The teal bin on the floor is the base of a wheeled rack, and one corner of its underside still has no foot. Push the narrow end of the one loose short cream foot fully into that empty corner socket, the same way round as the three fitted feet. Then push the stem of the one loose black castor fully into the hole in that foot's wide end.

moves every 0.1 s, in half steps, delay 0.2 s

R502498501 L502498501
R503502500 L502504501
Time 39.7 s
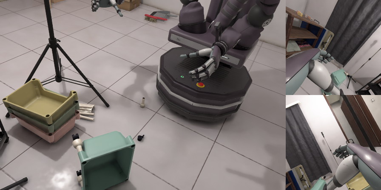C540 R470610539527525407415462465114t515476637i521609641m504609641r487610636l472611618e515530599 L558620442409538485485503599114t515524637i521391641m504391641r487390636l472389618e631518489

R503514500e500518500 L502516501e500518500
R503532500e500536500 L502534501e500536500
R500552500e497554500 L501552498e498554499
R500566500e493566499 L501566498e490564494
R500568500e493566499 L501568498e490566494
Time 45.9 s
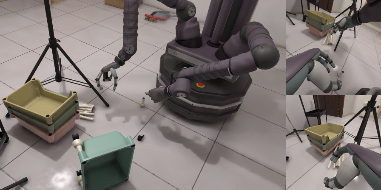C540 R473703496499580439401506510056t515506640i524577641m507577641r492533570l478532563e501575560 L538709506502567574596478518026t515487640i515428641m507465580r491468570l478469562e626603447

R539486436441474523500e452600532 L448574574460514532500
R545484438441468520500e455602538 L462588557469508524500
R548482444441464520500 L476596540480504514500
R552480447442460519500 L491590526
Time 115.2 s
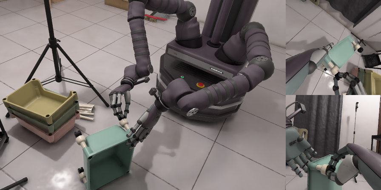C540 R499681424511562422438443446015t514526639i523556640m506557640r491537557l477536552e504591538 L505676418424548544502434575029t561382583i527345615m504329616r483344617l459364596e633617444

Rt502532488i498485493 Lr499496495
Rt501525492i498488495m500487494 L503496500i500499499
Rt500509498i499496498m500496498 L511486499
Rt500499500i499501500m500501500 L524472499
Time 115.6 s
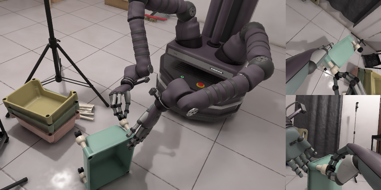C540 R499681424511562422439443446015t514526639i524556640m506557640r491537557l477536552e504591538 L505676418424548544502434575031t561382583i527341610m504329616r482340612l459364596e633618444

Rt500497500i499503500m500503500 L540454500
Rt500495500i500505500m500505500 L553440503r500499500
Rt500483500i500518500m500517500r500498505l501498504 L557430504
R499496502t501485500i500521500m500517500r500496508l501498505 L557430507
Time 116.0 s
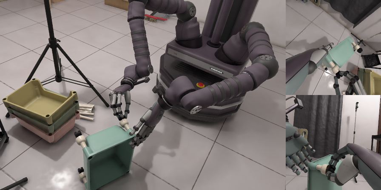C540 R499681424511562422438443446022t514523639i523560640m506560640r491537557l477536552e504591538 L509670418424548544502434575031t561382583i527341610m504329616r481339611l459364596e638613442

R495488512t501490500i500513500m500511500r500496508l501498505 L547438506
R491480526i501501500m500502500r500498507l500499506 L539452504r500500499
R488474539r500499505l500498505 L525470505r500499499
R487470546l500499504 Lr500500499
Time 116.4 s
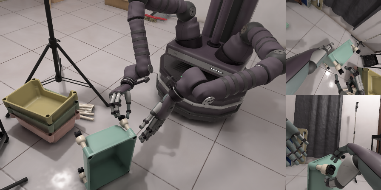C540 R498680426511562422439443446053t515509640i523577640m506576640r491533566l478533558e504590539 L517661418424548544502434575031t561382583i527341610m504329616r481339611l459364596e647606442

R486464551 Lr500501500
R486460554r500500501l500500501 L502496501
R485454558
R485448561
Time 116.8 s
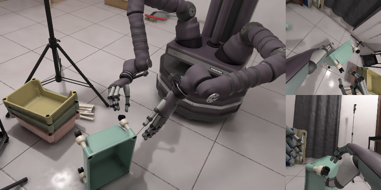C540 R496675433511562422438443446051t515509639i524575640m506575640r491532570l478532562e503584545 L519659419424548544502434575031t561382583i527341610m504329616r481339611l459364596e649605442

R487450555
R491458545
R494474529
hold
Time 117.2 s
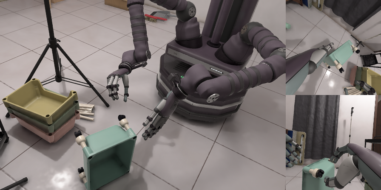C540 R494668442511562422438443446051t515509640i524575640m506575640r491532570l478532562e503576553 L519659419424547544502434575031t561382583i527341610m504329616r481339611l459364596e649605442

hold
hold
hold
hold
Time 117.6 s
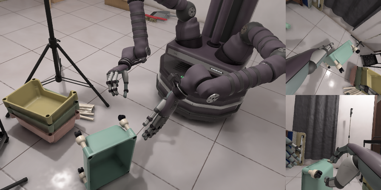C540 R493666443511562422438443446051t515509640i524575640m506575640r491532570l478532562e503574554 L519659419424548544502434575031t561382583i527341610m504329616r481339611l459364596e649605442

hold
hold
hold
hold
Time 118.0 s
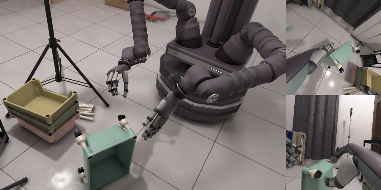C540 R493666443511562422438443446051t515509640i524575640m506575640r491532570l478532562e503574554 L519659419424548544502434575031t561382583i527341610m504329616r481339611l459364596e649605442

hold
hold
hold
hold
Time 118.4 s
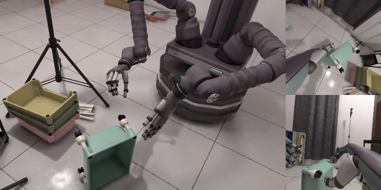C540 R493666443511562422438443446051t515509640i524575640m506575640r491532570l478532562e503574554 L519659419424548544502434575031t561382583i527341610m504329616r481339611l459364596e649605442

done
